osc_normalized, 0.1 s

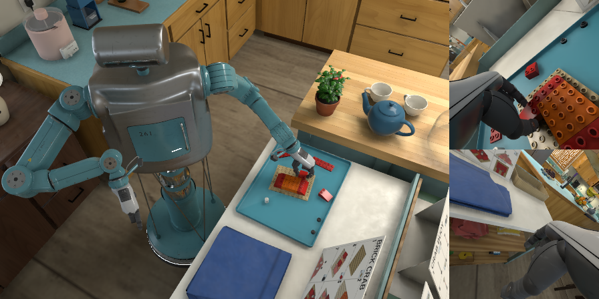R 352 -123 983, 0 0 -100, 99 16 0, 54, tips 15 0 124, 16 95 125, 6 43 74. L 234 525 852, 1 1 -100, -56 -83 -1, 15, tips 16 -26 124, 16 -67 125, 7 -45 63. Base. Camera 1050 115 2130, -62 8 -78, 19 98 -6

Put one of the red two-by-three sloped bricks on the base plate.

[0.000, 0.000, 0.000, 0.000, 0.000, 0.000, -0.15, 0.000, 0.000, 0.000, 0.000, 0.000, 0.000, 0.000, 0.000, 0.000, 0.000, 0.001, 0.011, 0.000, 0.000, 0.000, 0.69, 0.000, 0.023, 0.003, 0.000, -0.022, 0.003, 0.000, 0.000, 0.000, 0.000, 0.000, 0.000]
